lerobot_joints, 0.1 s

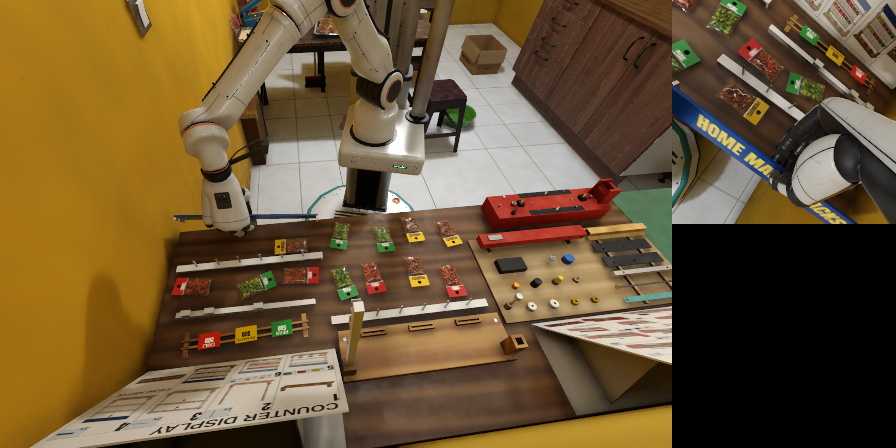R joints 36 29 92 -10 64 -73, 511 -318 77, -48 -14 -86, 83 24 -50, 1, tips 22 52 176, 33 74 177, 9 72 178, -14 60 79, -31 60 72. Torso joints 473. Base. Camera 999 11 743, -60 -9 -79, -16 99 1
{"j1.pos": 35.6, "j2.pos": 29.2, "j3.pos": 92.5, "j4.pos": -10.4, "j5.pos": 63.6, "j6.pos": -72.8, "grip.pos": 0, "thumb_x.pos": 22.1, "thumb_y.pos": 51.5, "thumb_z.pos": 175.7, "index_x.pos": 33.5, "index_y.pos": 74.5, "index_z.pos": 177.1, "middle_x.pos": 9.1, "middle_y.pos": 72.5, "middle_z.pos": 177.8, "ring_x.pos": -14.0, "ring_y.pos": 60.2, "ring_z.pos": 79.4, "little_x.pos": -31.2, "little_y.pos": 59.7, "little_z.pos": 71.9, "t1.pos": 473.4, "forward.pos": 0.0, "left.pos": 0.0, "turn_left.pos": 0.0}

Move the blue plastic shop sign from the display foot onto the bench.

{"j1.pos": 34.8, "j2.pos": 31.0, "j3.pos": 90.5, "j4.pos": -12.5, "j5.pos": 65.7, "j6.pos": -72.7, "grip.pos": 0, "thumb_x.pos": 22.6, "thumb_y.pos": 63.0, "thumb_z.pos": 172.2, "index_x.pos": 32.4, "index_y.pos": 70.2, "index_z.pos": 175.5, "middle_x.pos": 8.2, "middle_y.pos": 64.9, "middle_z.pos": 173.9, "ring_x.pos": -14.2, "ring_y.pos": 60.5, "ring_z.pos": 79.2, "little_x.pos": -30.7, "little_y.pos": 59.7, "little_z.pos": 71.7, "t1.pos": 473.4, "forward.pos": 0.0, "left.pos": 0.0, "turn_left.pos": 0.0}
